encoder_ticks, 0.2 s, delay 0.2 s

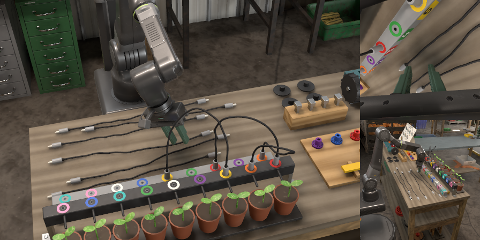R joints -5 26 82 21 62 33, 564 59 83, 17 34 -93, -56 -74 -37, 30. Torso joints 279. Base. Camera 1504 -178 1056, -71 18 -68, 26 97 -1
1987,2340,2979,2291,2754,2423,30,279,0,0,2048

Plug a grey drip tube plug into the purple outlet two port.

1999,2406,2900,2433,2880,2657,30,279,0,0,2048
